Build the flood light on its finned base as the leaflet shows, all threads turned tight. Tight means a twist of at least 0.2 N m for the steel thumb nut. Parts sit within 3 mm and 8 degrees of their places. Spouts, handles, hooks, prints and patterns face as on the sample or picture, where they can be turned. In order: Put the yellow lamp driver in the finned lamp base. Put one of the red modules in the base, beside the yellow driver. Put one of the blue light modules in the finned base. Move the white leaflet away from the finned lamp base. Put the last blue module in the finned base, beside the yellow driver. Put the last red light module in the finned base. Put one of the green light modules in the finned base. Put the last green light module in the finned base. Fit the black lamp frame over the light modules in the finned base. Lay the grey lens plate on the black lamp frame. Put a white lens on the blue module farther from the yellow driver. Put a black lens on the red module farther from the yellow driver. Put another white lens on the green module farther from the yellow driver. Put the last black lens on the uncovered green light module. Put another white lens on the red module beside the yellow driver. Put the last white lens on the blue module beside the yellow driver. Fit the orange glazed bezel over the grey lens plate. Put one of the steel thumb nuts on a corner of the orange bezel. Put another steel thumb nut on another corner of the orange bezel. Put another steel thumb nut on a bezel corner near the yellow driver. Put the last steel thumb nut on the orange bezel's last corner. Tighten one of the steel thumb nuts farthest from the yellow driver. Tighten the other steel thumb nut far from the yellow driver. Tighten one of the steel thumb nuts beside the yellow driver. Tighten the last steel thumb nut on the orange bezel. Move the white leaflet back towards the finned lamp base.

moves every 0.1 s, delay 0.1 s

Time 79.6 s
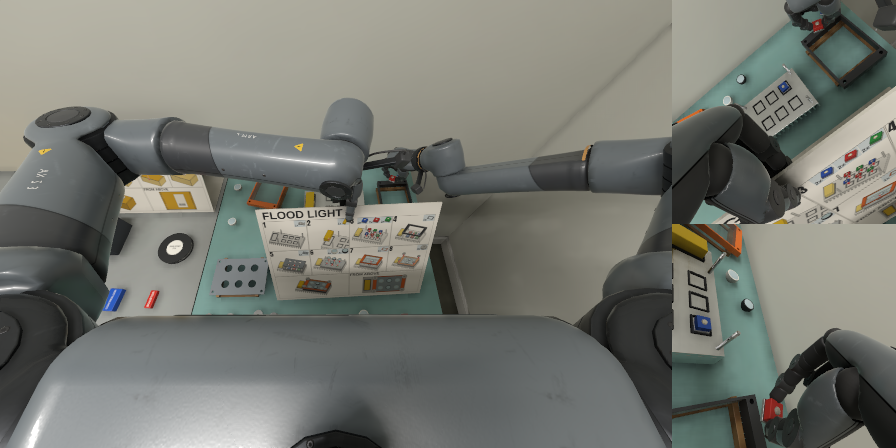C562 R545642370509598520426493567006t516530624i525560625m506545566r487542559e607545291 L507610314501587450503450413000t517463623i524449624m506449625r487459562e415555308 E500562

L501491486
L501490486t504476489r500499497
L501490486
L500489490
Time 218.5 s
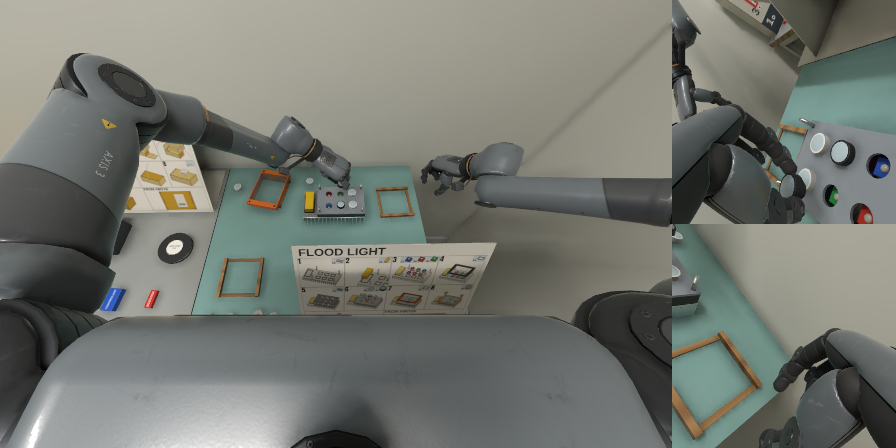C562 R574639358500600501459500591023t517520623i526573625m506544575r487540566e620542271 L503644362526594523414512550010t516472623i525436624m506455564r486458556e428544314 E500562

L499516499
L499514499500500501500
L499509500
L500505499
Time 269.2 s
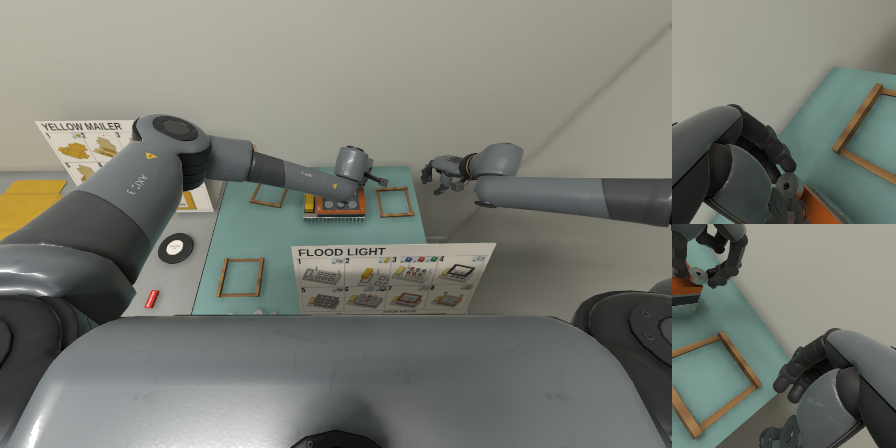C562 R574639358500600501459500591035t517521624i526572624m506572624r487540567e620542271 L521650368500600500466500406025t517475624i525433625m506433624r487460564e437561313 E500562

L494483497
L476482487t500504500r500500501
L458486477e454485493
L448495472e448486487
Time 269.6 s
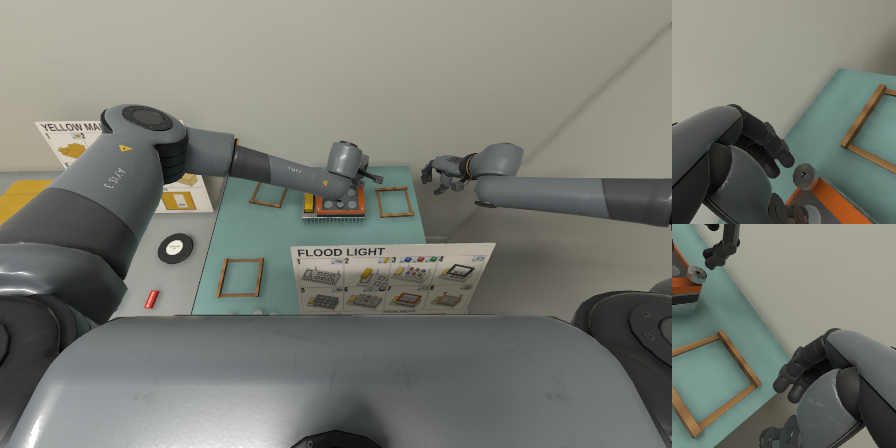C562 R573639358500600500459500591035t517521624i526572624m506572624r487540567e620542271 L514643364500600501466501406037t517480623i526426625m506426625r487460566e429557312 E500562

L446502470e449490482
L446505470
L447506470
L447506470
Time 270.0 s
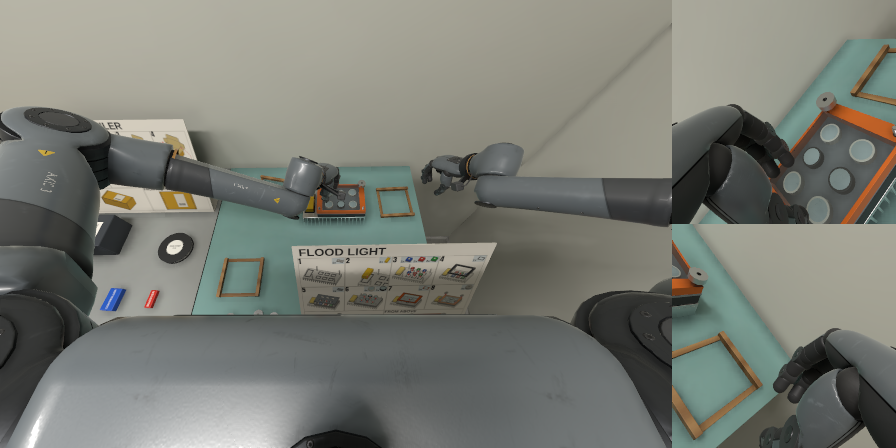C562 R574639358500600500459500591035t517521624i526572624m506572624r487540567e620542271 L491643352500600501466501406038t517481623i526426625m506426625r487460566e408553305 E500562

L446506470e458491466
L445506470e461487463
L446506470
L449506468
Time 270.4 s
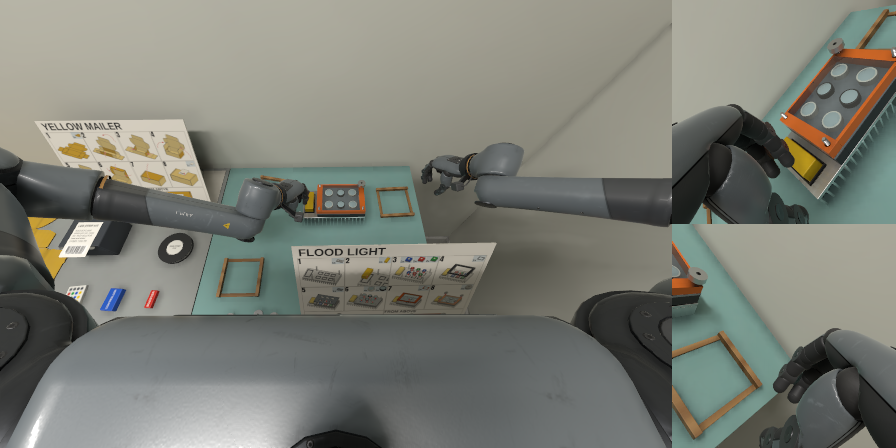C562 R574639358500600501459500591035t517521624i526572624m506572624r487540567e620542271 L467646339500600501466501406038t517481623i526426625m506426625r487460566e389550290 E500562

L451505465
L456506460
L461507455
L467507450
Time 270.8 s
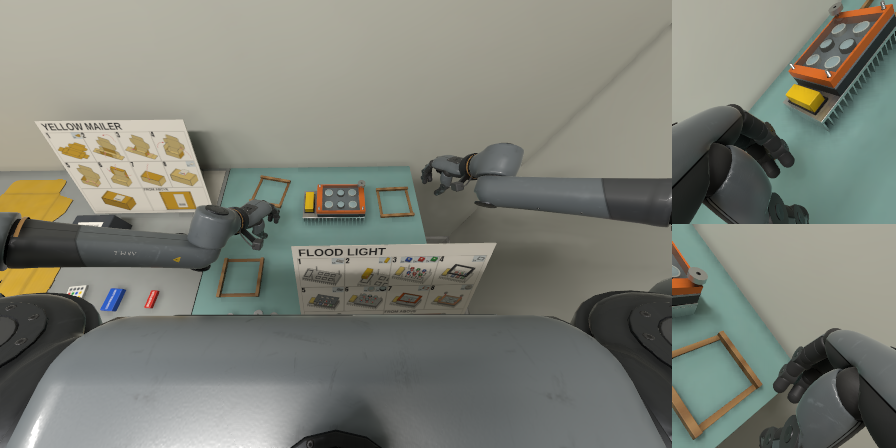C562 R574639358500600501459500591035t517521624i526572624m506572624r487540567e620542271 L447648322500600501466501406038t517481623i526426625m506426625r487460566e376545269 E500562

L473506447
L479507445
L483507443
L484507442
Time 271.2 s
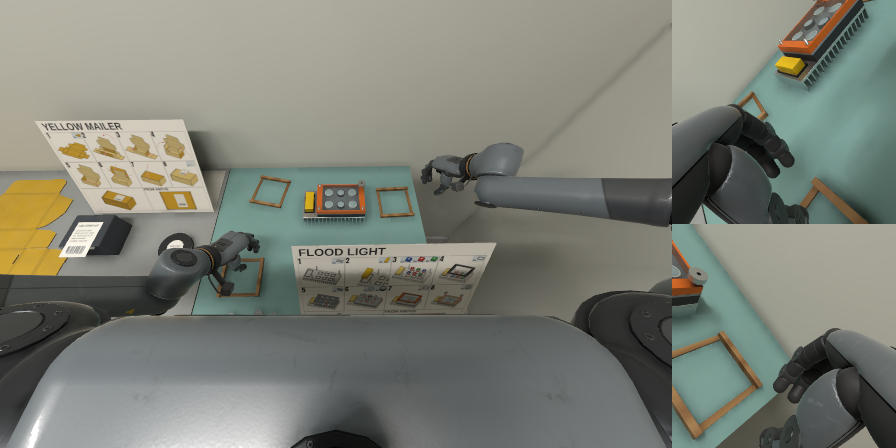C562 R574639358500600501459500591035t517521624i526572624m506572624r487540567e620542271 L436651298500600500466500406038t517481623i526426625m506426625r487460566e372539251 E500562

L483507442
L483507443
L485507447
L489505459
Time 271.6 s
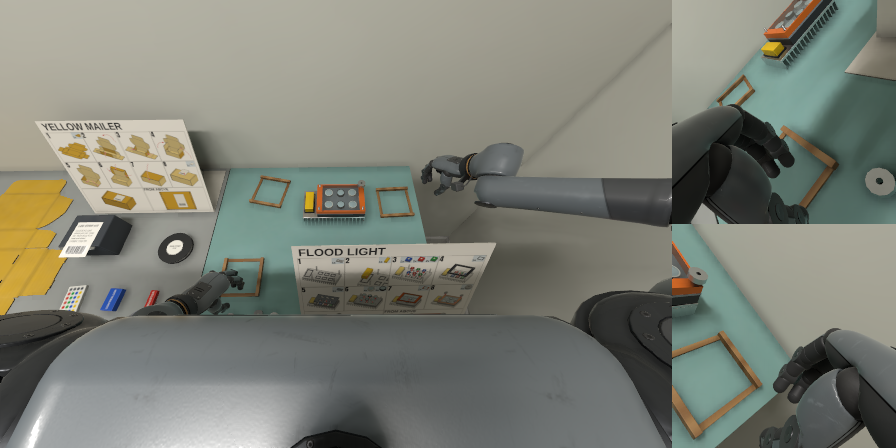C562 R574639358500600501459500591035t517521624i526572624m506572624r487540567e620542271 L428654273500600500466500406038t517481623i526426625m506426625r487460566e372532241 E500562

L493503472
L497502487
hold
hold
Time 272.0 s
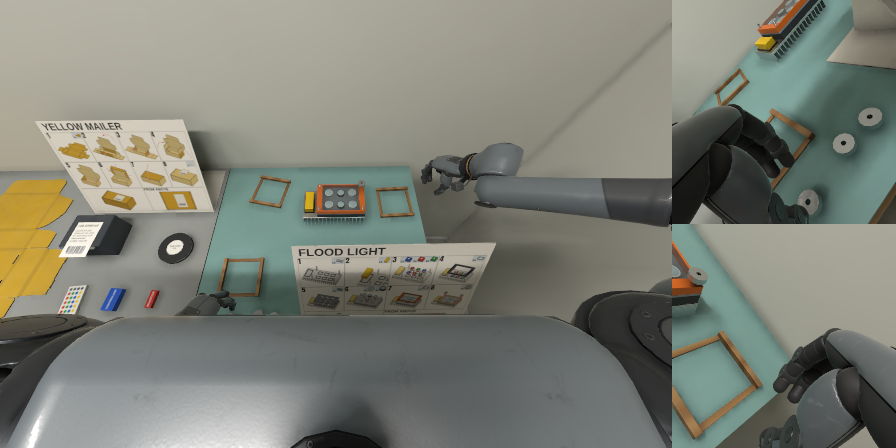C562 R574639358500600501459500591035t517521624i526572624m506572624r487540567e620542271 L426655263500600500466500406038t517481623i526426625m506426625r487460566e372531239 E500562

hold
hold
L499510501
L497520501e497521514
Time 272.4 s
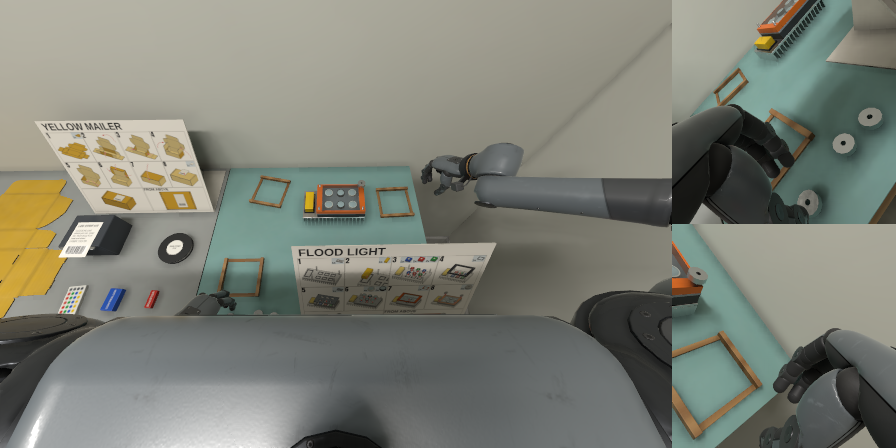C562 R574639358500600501459500591035t517521624i526572624m506572624r487540567e620542271 L426655263500600500466500406038t517481623i526426625m506426625r487460566e372531239 E500562

L497524500501500499500e497525516
L498523501e498525511
L499519499e499520507
L500513500
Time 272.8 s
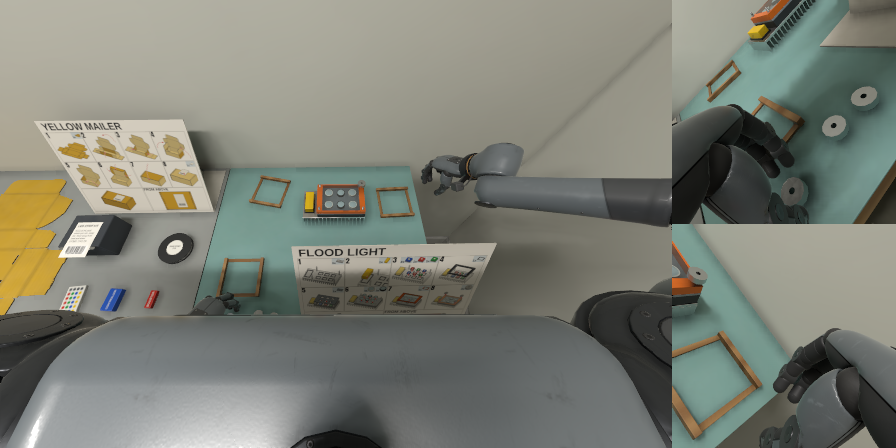C562 R574639358500600500459500591035t517521624i526572624m506572624r487540567e621542271 L425665263501600501466501406038t517481623i526426625m506426625r487460566e371541244 E500562

L500507500
hold
hold
L499503501t502500501
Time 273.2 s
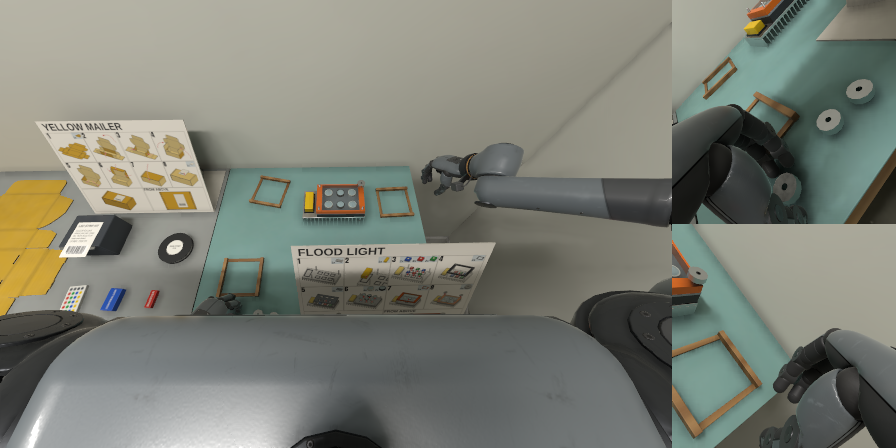C562 R573639358500600501459499591035t517521624i526572624m506572624r487540567e620542271 L425667263501600500466500406038t516480623i526426625m506426625r487460566e370544246 E500562

Lt501497500i500502500m500503500
L499501500t501494500i500505500m500505500
L499499499501500501500m500505500
Li500505500m500505500
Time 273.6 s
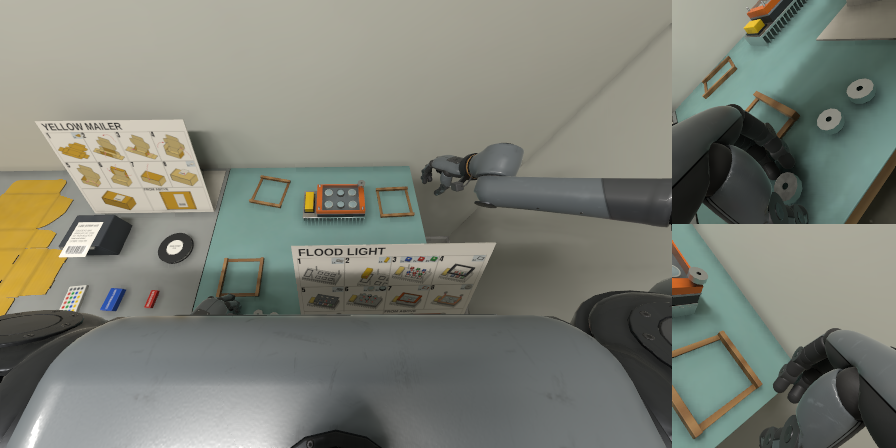C562 R574639358500600501459500591035t517521624i526572624m506572624r487540567e620542271 L425667263500600500466500406033t516479623i526429625m506429625r487460566e370543245 E500562

L500499500t500496500i500505500m500505500
Lt500497500i500505500m500505500
Lt500497500i500505500m500505500
Lt500496500i500505500m500505500
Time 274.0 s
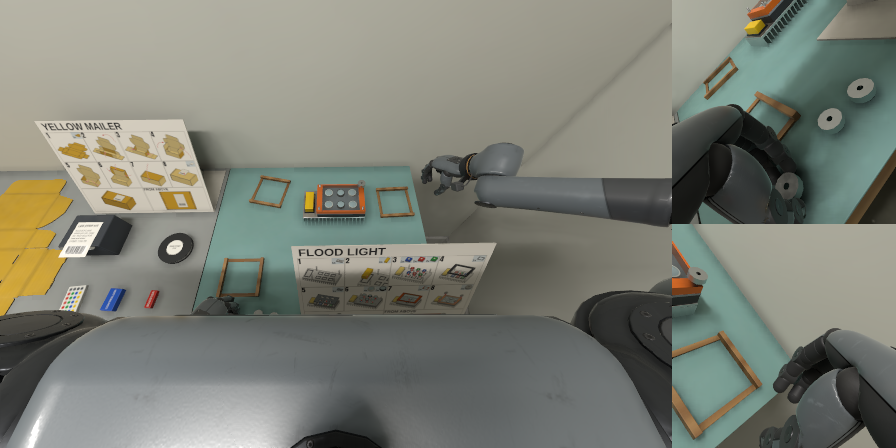C562 R574639358500600501459500591035t517521624i526572624m506572624r487540567e620542271 L425667263500600500466500406022t517474623i525435625m506435625r487460566e371543245 E500562

Lt500501500i500500499m500505500
Lt500499500i500501500m500501500
Lt501493499i500504499m500502499
Lt501486497i499507499m500504498r500500497
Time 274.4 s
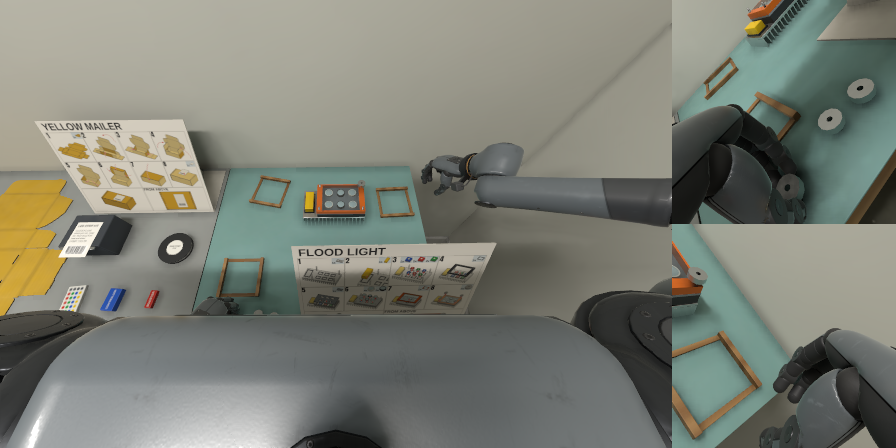C562 R574639358500600501459500591035t517521624i526572624m506572624r487540567e620542271 L425667263500600501466500406021t517475624i525436625m506438625r487460566e371543245 E500562

Lt501490498i500505499m500503499
Lt501490497i500506498m500504498r500500497
Lt501489497r500500497
L500499500i499507498m500505498r500500497
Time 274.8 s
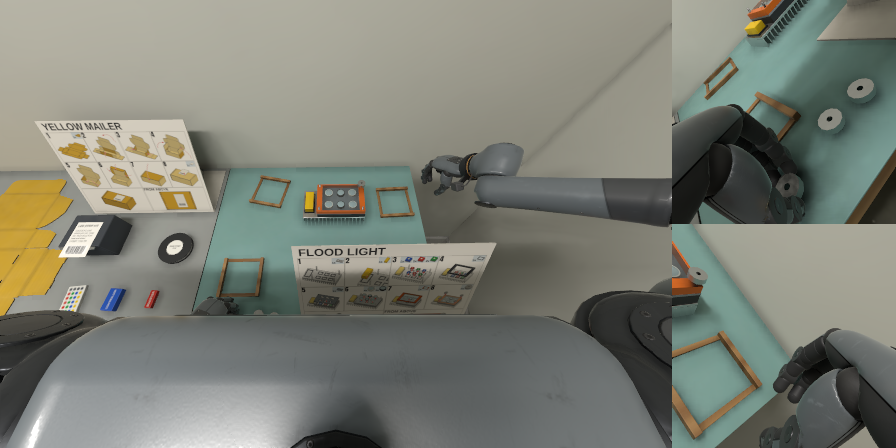C562 R574639358500600501459500591035t517521624i526572624m506572624r487540567e620542271 L425667263500600501466500406019t517473623i525437625m506439625r487460563e371543245 E500562

L501491500r500500497
L502481503t501488497r500500497
L508471516500502500500
L516466531500504500500t502488497m500505498r500499498
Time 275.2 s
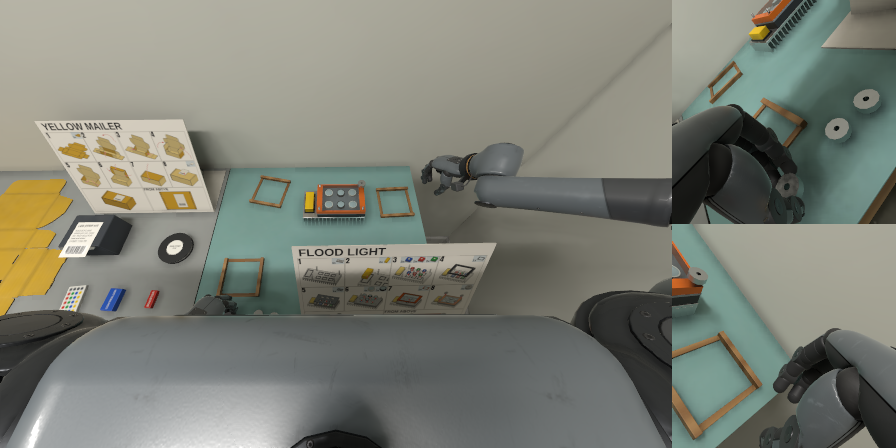C562 R574639358500600501459500591035t517521624i526572624m506572624r487540567e621542271 L426661264500600500465500406018t516472623i525437625m506439624r487460560e371539243 E500562

L523473544499505500500t502487497i499508498r500499498
L527484553499506500500t502485496i499509497m500506497
L528492556500506499500r500499499
L528495556500505500500
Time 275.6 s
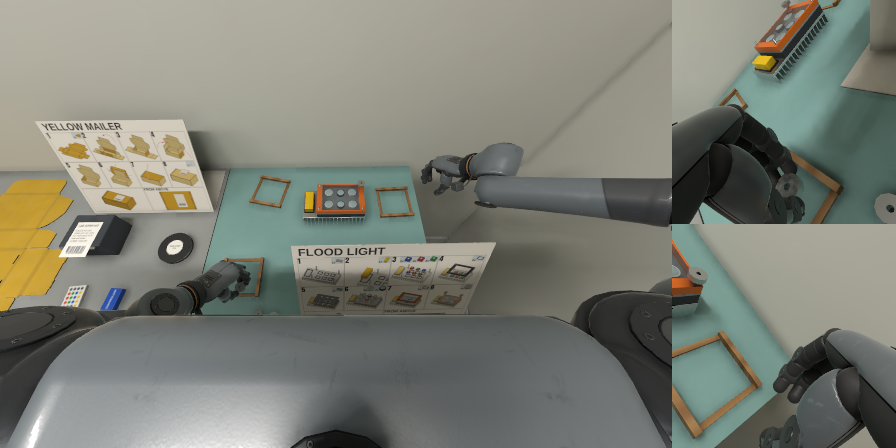C562 R573639358500600501459500591035t517521624i526572624m506572624r487540567e620542271 L436651285500600500458500409018t516472623i525437625m506439624r487459557e371534243 E500562

L528495556500505500500r500499499e503520536
L528495555501505500500e507516542
L528495555501505500500e512512545
L529495555500505500500
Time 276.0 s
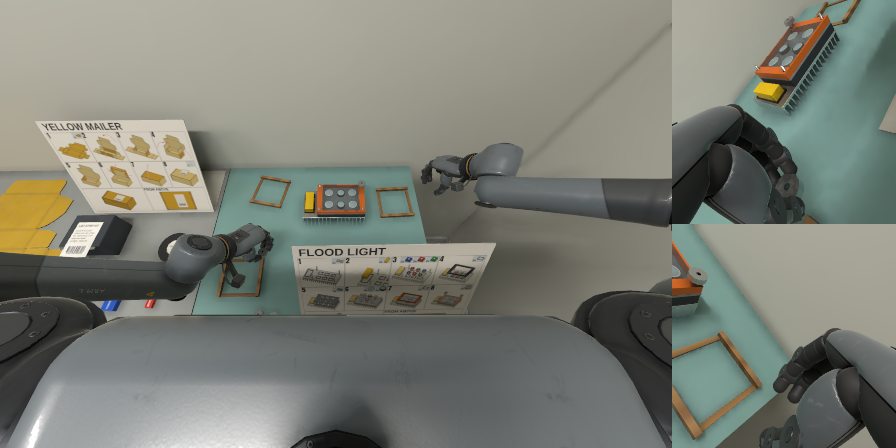C562 R574639358500600501459500591035t517521624i526572624m506572624r487540567e620542271 L448650309501600500450500413018t516472623i525437625m506439624r487458556e373542259 E500562

L532495553500505501500
L537494550500505500500
L545493542500505500500
L551493534501506500500e535503547
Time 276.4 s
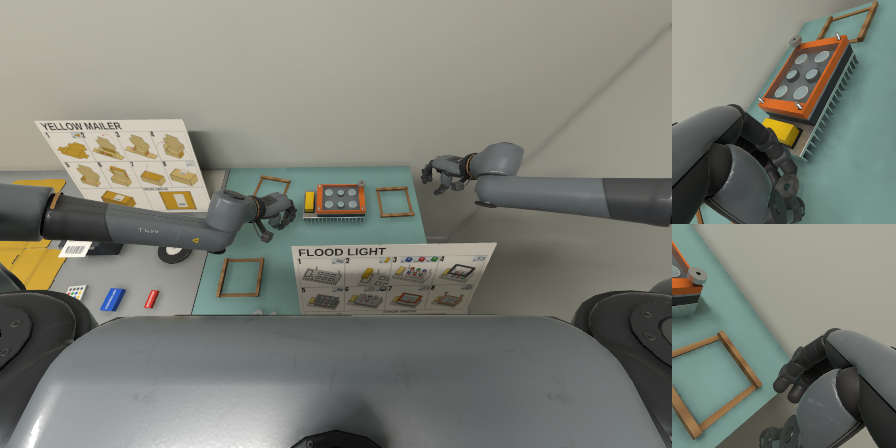C562 R574639358500600501459500591035t517521624i526572624m506572624r487540567e621541271 L463647332500600499444500417018t516472623i525437625m506439624r486458556e381545279 E500562

L556493524501506500500e539502544
L560493516501505500500e541503539
L561493510500505500500e544504535
L562493507500505500500e546502531
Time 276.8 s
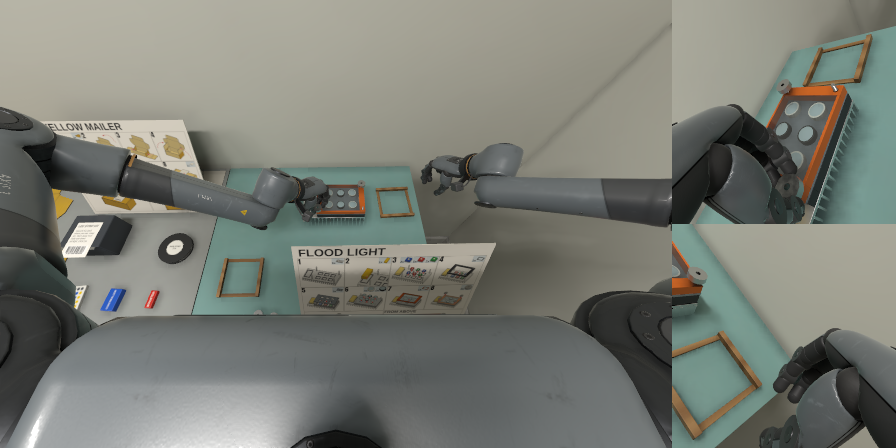C562 R574639358500600501459500591035t517521624i526572624m506572624r487540567e620542271 L488645341500600499436500423018t516472623i525437625m506439624r486458556e398547299 E500562

L563493506501505500500e549503527
L560493506501505500500e546501521
L548494504500504499500e537500514
L532496502500503499500
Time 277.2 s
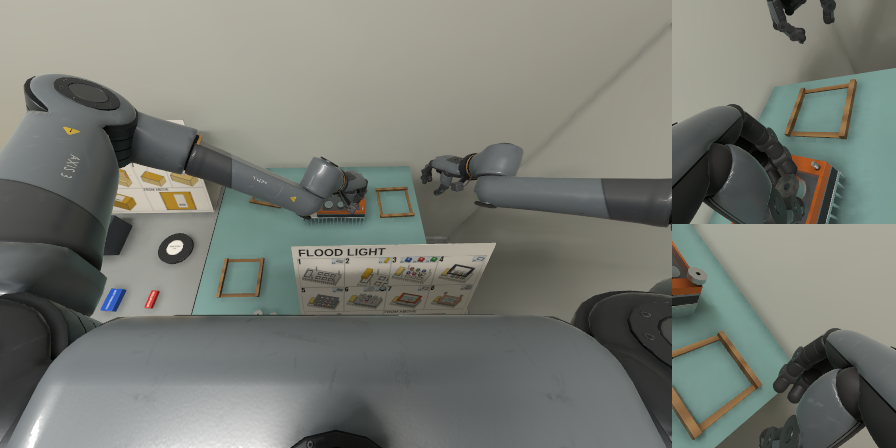C562 R573639358500600501459500591035t517521624i526572624m506572624r487540567e620541271 L515642344500600499431499428018t516472623i525437625m506439624r486458556e419547311 E500562

L516497502
hold
hold
hold
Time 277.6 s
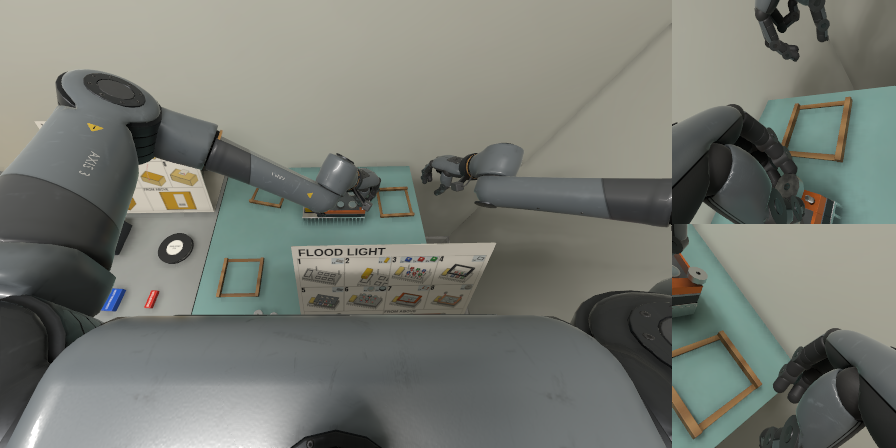C562 R574639358500600501459500591035t517521624i526572624m506572624r487540567e620542271 L521641345500600500429500429018t516472623i525437625m506439624r486458556e426547313 E500562

L500506500
L500513500500500501500
L500514500
L500510500
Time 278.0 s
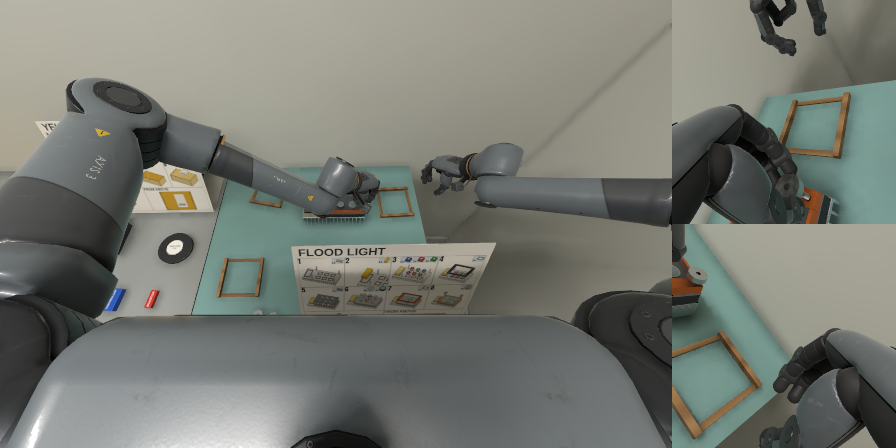C562 R574639358500600501459500591035t517521624i526572624m506572624r487540567e620542271 L521645345500600499429499429018t516472623i525437625m506439624r486458556e426549313 E500562

L500505500t503485496m500505499r500499500
hold
hold
hold
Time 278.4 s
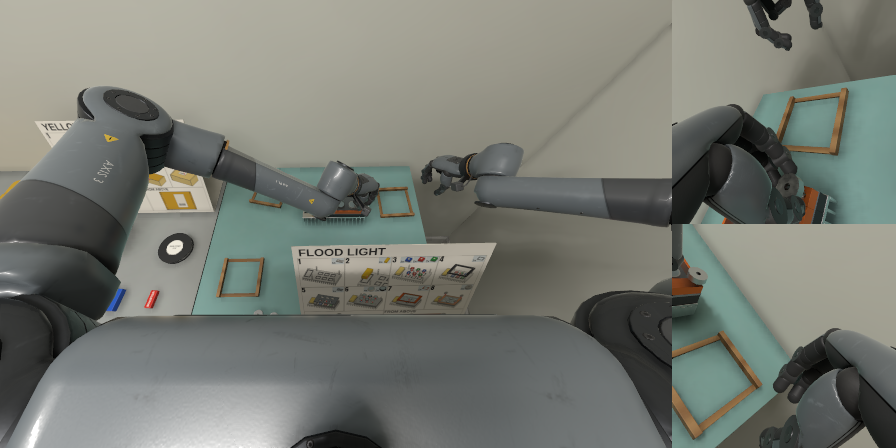C562 R574639358500600501459500591035t517521624i526572624m506572624r487540567e620542271 L521647345500600500429500429018t517472623i525437625m506439625r486457556e427552313 E500562

hold
L500501501500501499500
L500502501
L499503500
L499504500
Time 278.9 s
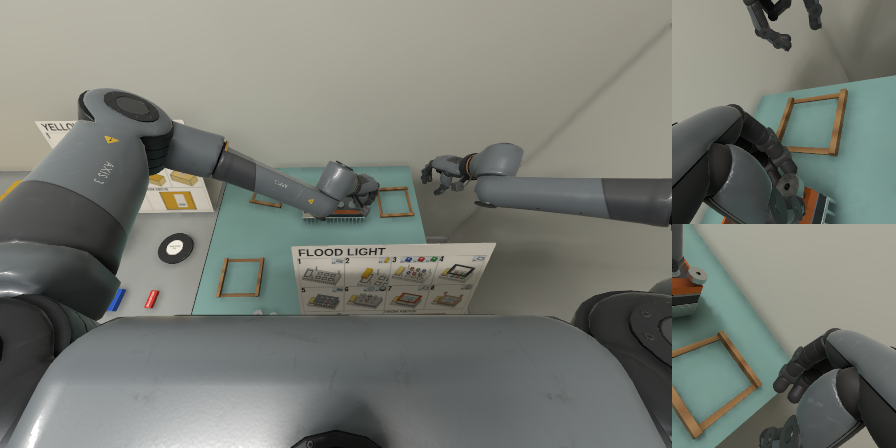C562 R574639358500600501459500591035t517521624i526572624m506572624r487540567e620542271 L521648345501600499429500430018t517472623i525437625m506439625r486457556e427553313 E500562

L500505501
L500504501
L500504500
L500503501t501484496m500504498
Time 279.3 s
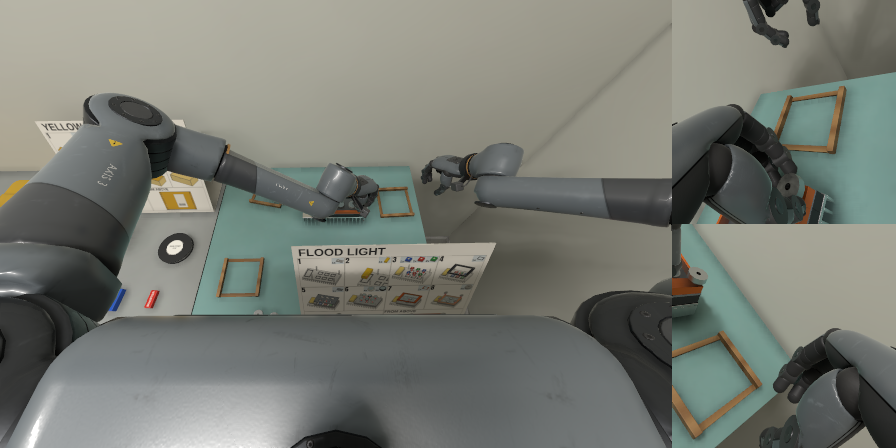C562 R574639358500600501459500591035t517521624i526572624m506572624r487540567e620542271 L521649345501600499429500430018t518473623i525437624m506440625r486457556e427554313 E500562

L500502501m500503498
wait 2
L500501501t501492498i500504499m500502500
L500500501t501500500i500500501m500500501
Lt500501500i500499500m500499500
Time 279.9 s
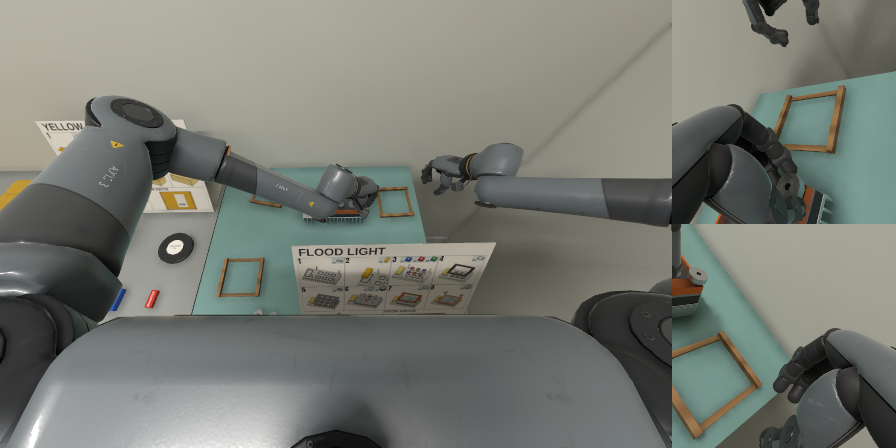C562 R574639358500600501459500591035t517521624i526572624m506572624r487540567e620542271 L521650345501600500429500430018t517473624i525437624m506440624r486457556e427555313 E500562

Lt500501500i500498500m500498500
Lt500501500i500498500m500497500
Lt500501500i500497500m500497500
L500498499t500501500
L500491499t499507500i501493500m500490500r500501503
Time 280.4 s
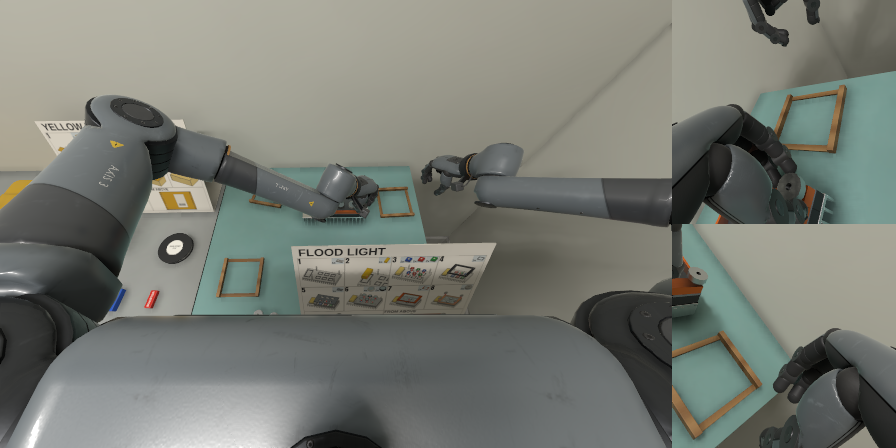C562 R574639358500600501459500591035t517521624i526572624m506572624r487540567e620542271 L521650345501600500429500430024t518476624i525434625m506437624r486457556e427554312 E500562

L496484499t499506500i501493500m500490500r500501505e498483502
L476483497500498500500t499504500m500491500r500501505
L454487494499497500500i500497500r500501505
L441495492499496500500r500501505
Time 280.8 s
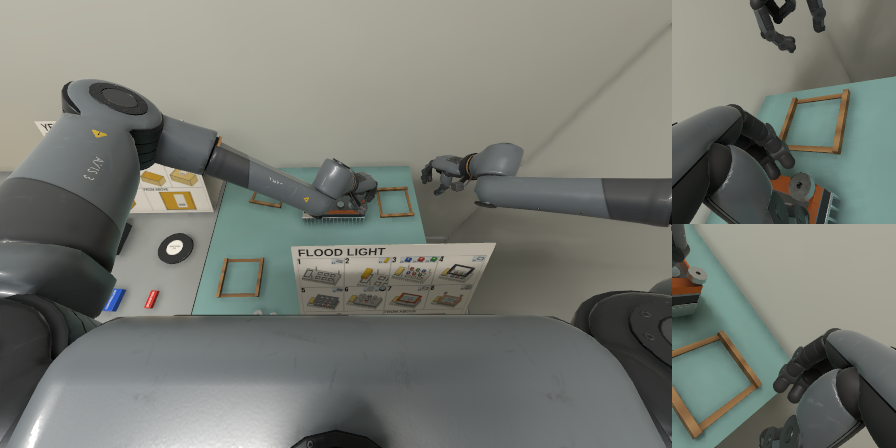C562 R573639358500600501459500591035t517521624i526572624m506572624r487540567e620542271 L517644345500600500430500429037t517481624i526427625m506427624r487458561e422549312 E500562

L437503491500496500500t500499500r500501504
L437508491500496500500r500501503e453497471
L439508490500497500500e458495469
L442508484499497501500
